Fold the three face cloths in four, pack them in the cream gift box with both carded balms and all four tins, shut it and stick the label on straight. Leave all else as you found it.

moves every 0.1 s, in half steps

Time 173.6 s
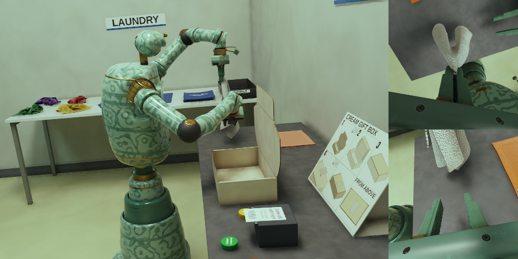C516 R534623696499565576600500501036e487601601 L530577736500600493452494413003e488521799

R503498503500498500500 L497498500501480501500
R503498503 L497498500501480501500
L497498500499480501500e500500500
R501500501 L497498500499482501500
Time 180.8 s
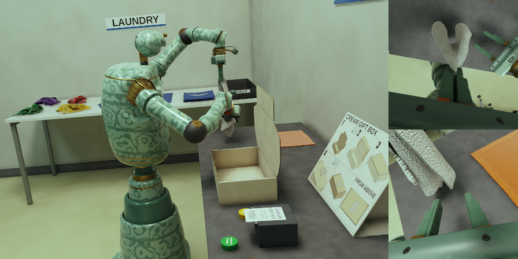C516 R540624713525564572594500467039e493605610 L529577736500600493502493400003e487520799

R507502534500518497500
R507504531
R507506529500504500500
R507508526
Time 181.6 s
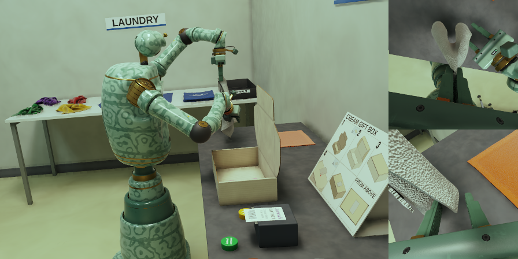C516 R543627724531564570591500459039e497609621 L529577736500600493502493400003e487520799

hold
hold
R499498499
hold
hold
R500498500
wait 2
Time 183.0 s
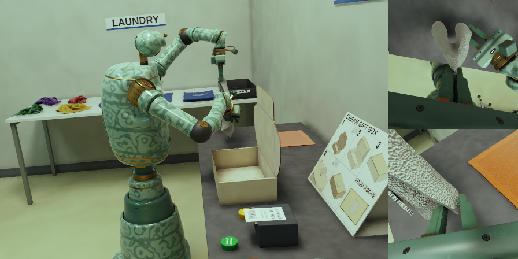C516 R543627725531564570591500459020e498609621 L529577736500600493502493400003e487520799

hold
R499498501500500500480
hold
hold
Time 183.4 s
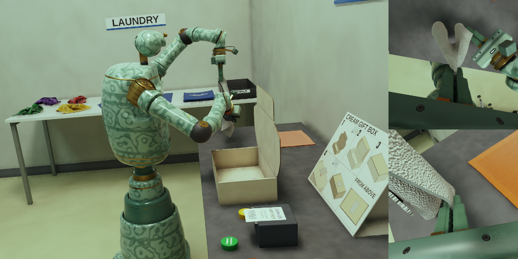C516 R543627725531564570591500459003e498609621 L529577736500600493502493400003e487520799

R499500499
hold
hold
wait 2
R499494493499498501500 L501500501501506499500
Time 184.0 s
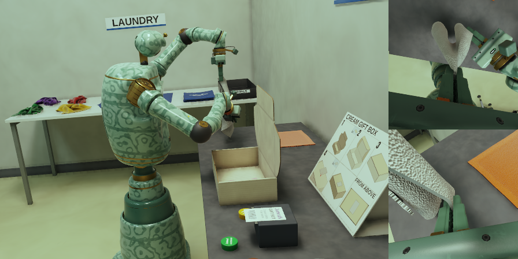C516 R543627724531564570591500459003e498609621 L529577736500600493501493400003e487520799

R499490487496496501500 L500502503501512499500
R499490484496494501500 L500504503501516499500
R499490484494494503500 L501504504500516497500
R499490484494494503500 L504502504502518496500
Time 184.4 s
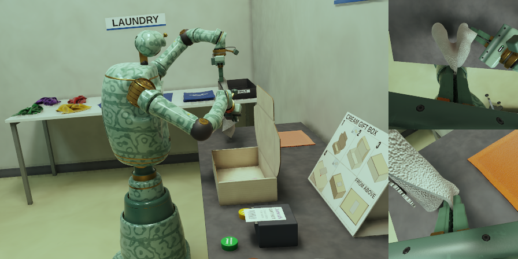C516 R543625721528567569593500463003e498606619 L530578737501600494490494401003e488521799

R499488484493494501500 L504502504503518497500
R498488483493494501500 L503502503501518499500
R498488483494494503500 L503504503500520497500
R498486483494494503500 L504504504502522496500
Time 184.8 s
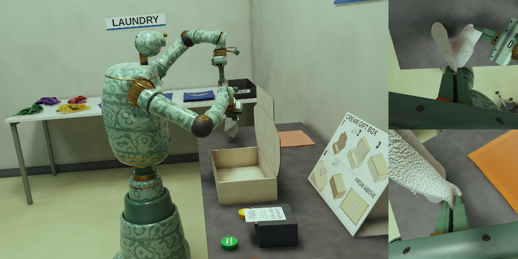C516 R543623718524571567594500467003e499602617 L531579738502600495476495403003e489523800

R501484483494494503500 L505504506502522496500
R502484482491494502500 L507504505503520497500
R499484482491494502500 L508504506503522497500
R499484482491492502500 L508504506502524496500
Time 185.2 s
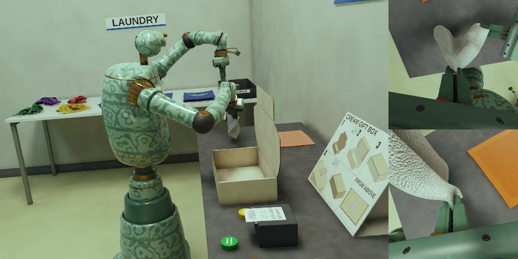C516 R543619714520575563596499471003e501597616 L533580739503600496460498408003e491525801

R501484483491492502500 L508504506502524496500
R501482483491492502500 L508506506502524496500
R502480482491492502500 L510506505502526496500
R502478482490494501500 L511506506504526496500
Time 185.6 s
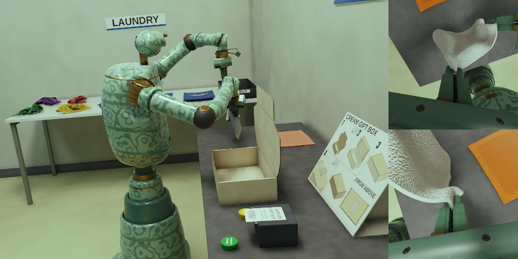C516 R544616710515579559597500476003e502593615 L535581740506600497444500417003e492528802

R504478480485494498500 L512506508504526496500
R504478480483494496500 L512506508503526494500
R505476482483494496500 L515506511505526493500
R508474482482494495500 L515506511505526493500
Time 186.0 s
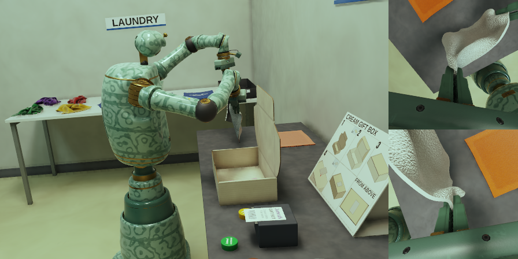C516 R545611706515585550598495480003e504586616 L538582742509600499430506429003e494532803

R509474481482492495500 L517504509505526493500
R511474482482492495500 L519506509506526495500
R512474484483494496500 L519506509504526496500
R512474484483494496500 L521508508503526494500
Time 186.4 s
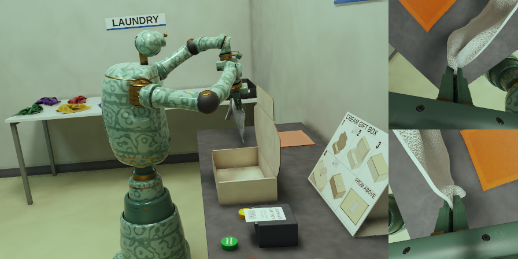C516 R547606702515591540598490486003e507578618 L542584744512599500418510444003e496535804

R513474485483494496500 L521506508505526493500
R513474488482494495500 L520506506505526493500
R513476488482496495500 L520506506505524493500
R512476489485496495500 L520506506503522494500
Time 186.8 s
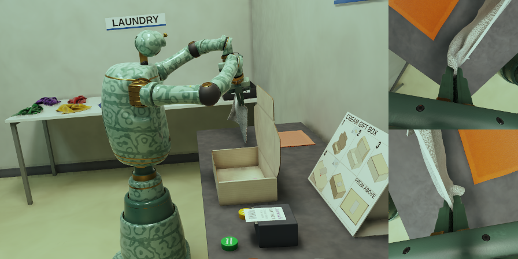C516 R550600699516594529599485491003e509571621 L547585745517599500410516460003e497539805

R513478491485496495500 L522504507505522493500
R516478491485496492500 L522504507505520493500
R519478491483498491500 L522504504506520492500
R519478491485498489500 L522506504506518492500
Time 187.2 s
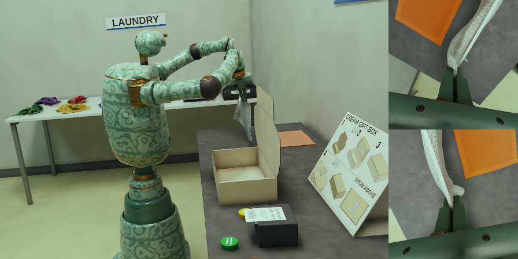C516 R554596698521596518598480495003e510565625 L552587746522598501406521475003e499542805

R520480492486498491500 L522506504506518492500
R520480492486498491500 L524504505505518493500
R522480491486500491500 L524504505505516493500
R521480494488500492500 L524504505505516493500
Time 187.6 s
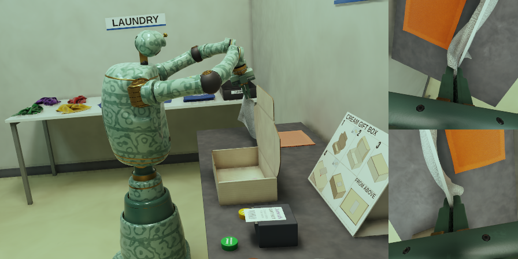C516 R558592696526596509597474499003e511560629 L557588747526596501404526487003e500545804

R521480494488500492500 L524504505505516493500
R521482494488498492500 L524504505505514493500
R520484492488498492500 L521504505505512493500
R513488493 L513502505503508494500
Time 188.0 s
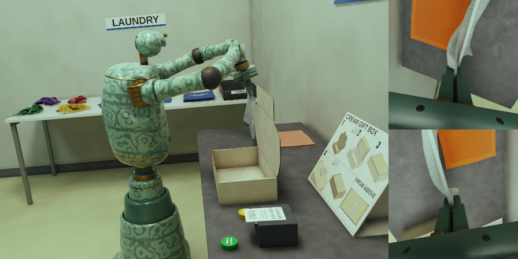C516 R563589696530595501595470502003e511557634 L562589747530595500405530497003e502549804

hold
hold
hold
L500500506
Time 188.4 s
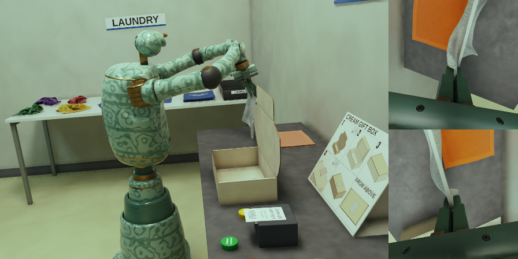C516 R563589695530595501595470502003e512556634 L562589747531595499405531498003e502549804

hold
hold
hold
hold
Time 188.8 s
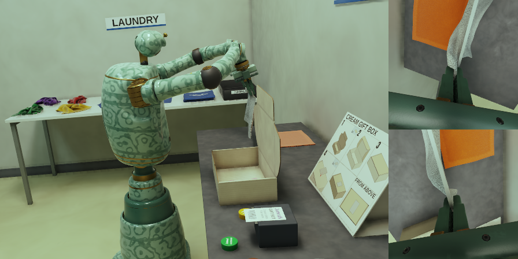C516 R563589695530595501595470502003e512556634 L562589747531595499405531498003e502549804

hold
hold
hold
hold
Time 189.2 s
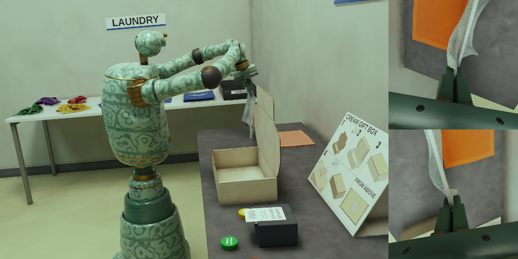C516 R563589695530595501595470502003e512556634 L562589747531595499405531498003e502549804

hold
R509510498 L506512503
R516522499 L513524502503500503500
R517528501500500503500 L515530502
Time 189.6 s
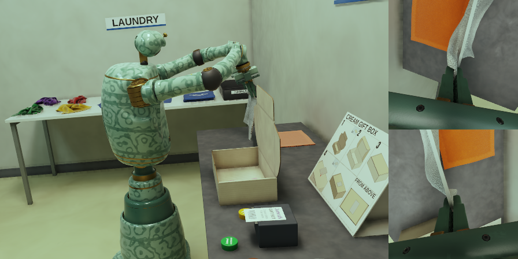C516 R565592696530595500595470502003e512558635 L564592747530595500405530499003e503551803

R513526502 L513528502503498503500
R506524500 L507526502503498503500
R501524499501500501500 L501526501
R497524497 L496526501
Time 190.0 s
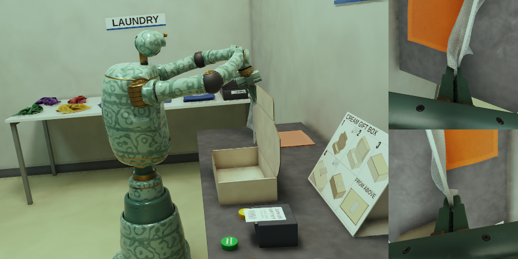C516 R566597696528596501596472502003e513561636 L565597747529596501404529499003e504554801

R492526500501500499500 L491526502
R482526498500502497500e499524484 L481526503501498499500
R473524497499502496500 L473524503503498497500
R470524497500500494500 L469524502502500496500
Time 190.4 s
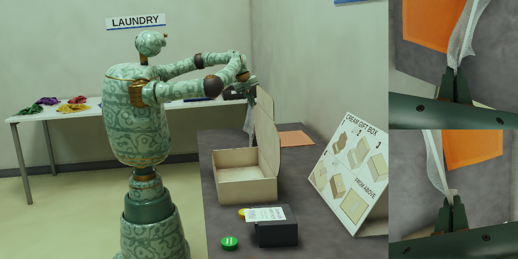C516 R563602696531595500595469501003e513565634 L561603747530595501405530498003e503556804

R470524497 L469524502
R469526499 L469528502501500499500
R469528496500500497500 L469530502501498499500
R468530497 L469530502500498497500
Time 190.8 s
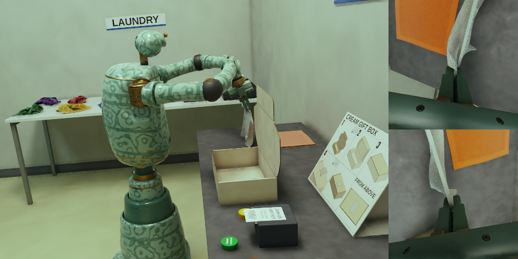C516 R557608696533594500594467502003e512568630 L555609746532595501405532498003e502558808

R468528497 L469528502
R468530497501500499500 L467530503501500499500
R468532497500500497500 L467532503501500499500
R466532499500500497500 L466532501
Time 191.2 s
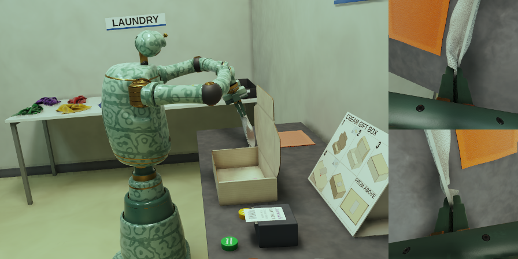C516 R550614696535594500594465502003e511571627 L549615746534594501406534499003e501561811

R466530499500500497500 L466532501500498497500
R465532497 L464532503
R465532497500500497500 L464534503503500497500
R463532498 L464534503503500497500
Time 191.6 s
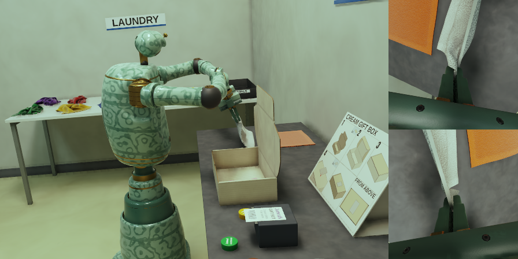C516 R543621696536593500593464502003e510574625 L542622746536593502407536499003e500564814

R462532497500500497500 L463534501
R463532496 L463532501500498497500
R465534497501500499500 L464532503
R465532497501500499500 L466532501
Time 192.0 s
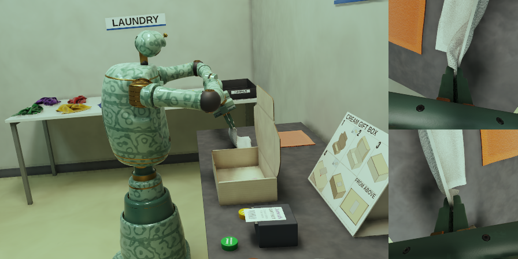C516 R536628696538593500593462502003e509578623 L535628746538593501407538498003e499567815

R465532497 L466534501501500499500
R465532497501500499500 L466534501
R466532499 L464532503
R466530499500500497500 L464532503501498499500
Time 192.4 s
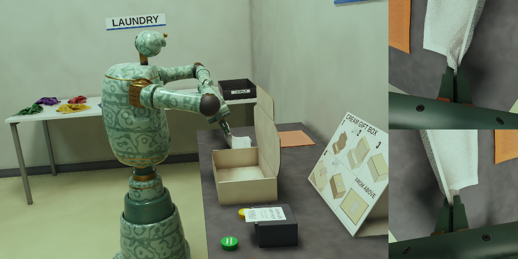C516 R530635696539592501592461502003e508582622 L528635746538592501408538499003e499571816

R466530499 L467530503
R468528497e493526498 L469530502
R469526496 L469530502
R469526496 L472528502
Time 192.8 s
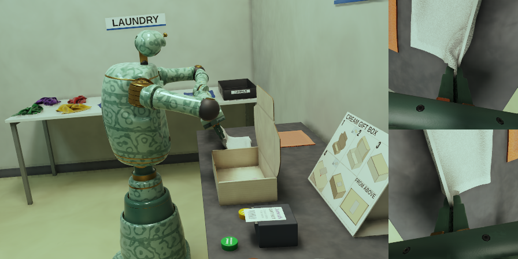C516 R524641695540592501592460502003e507586623 L522641746539592501408539499003e499574815

R470528497501500499500 L472528502501500499500
R472526499 L473526503
R472524499 L473526503
R473522497 L473524503
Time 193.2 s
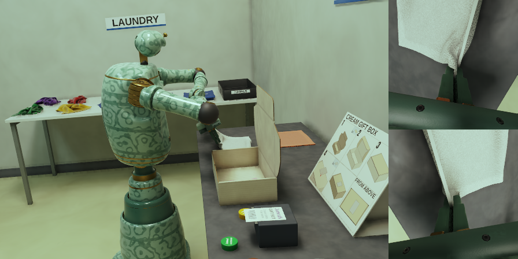C516 R518646695540592501592460502003e507590623 L517647746540592501408540499003e499578815

R473522497 L473524503501498499500
R473522497500500500500 L476522503
R475522499500500497500 L477522502
R476520498 L477522502
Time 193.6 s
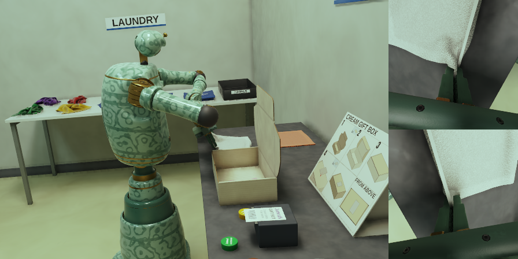C516 R514651695541591501591459502003e506594624 L512651745540592502408540498003e499582814

R476520498 L476522503
R476520498 L476522503501500499500
R477518499 L479520503
R485512498 L486512502
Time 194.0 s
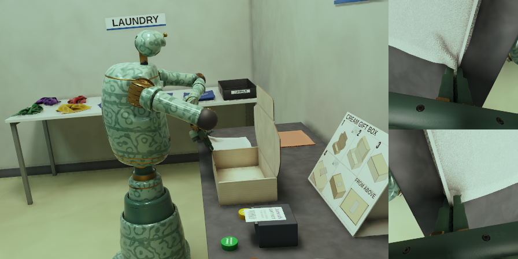C516 R509655695541591501591459502003e505597625 L508655745541591501409541499003e498586813

R493504498
hold
hold
R496498498500500500510 L497500503500498500510
R494498500500500500523 L497498503500498500523
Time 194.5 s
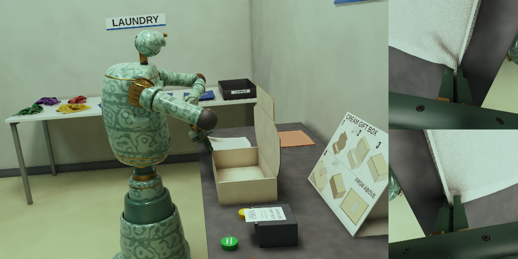C516 R509655695541591501591459502003e505597625 L508656745541591501409541499011e498586813

R496496501 L496496501
R496496501
L497498500
hold
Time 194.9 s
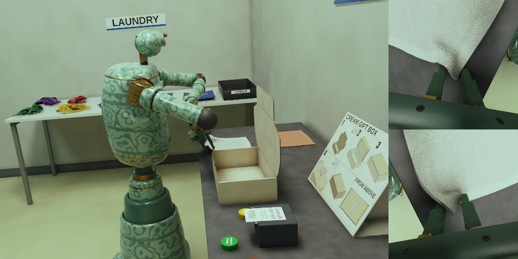C516 R509655695541591501591459502026e505597625 L507655746541591502409541498026e499586813

hold
R489482500500500500507 L487482501500500500507
R480464496501500501513 L479464503501500501513
R486452497500500506500 L486454502500500506500
